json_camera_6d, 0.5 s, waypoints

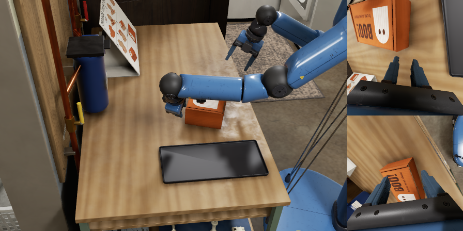R 253 -212 1604, -36 66 66, 86 51 -5, 74. L 24 -22 1457, 14 32 94, -33 91 -26, 30. Base. Camera 1822, 1 -76 -65
{"right": {"position": [0.253, -0.212, 1.604], "rotation": [0.371, -0.550, 0.749, 0.857, 0.512, -0.049], "gripper": 0.074}, "left": {"position": [0.024, -0.022, 1.457], "rotation": [0.932, 0.278, -0.232, -0.334, 0.907, -0.257], "gripper": 0.030}, "base": [0.000, 0.000, 0.000]}

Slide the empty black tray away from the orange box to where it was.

{"right": {"position": [0.257, -0.220, 1.610], "rotation": [0.379, -0.548, 0.746, 0.848, 0.529, -0.043], "gripper": 0.074}, "left": {"position": [0.108, 0.020, 1.407], "rotation": [0.722, 0.567, -0.396, -0.687, 0.657, -0.311], "gripper": 0.030}, "base": [0.000, 0.000, 0.000]}
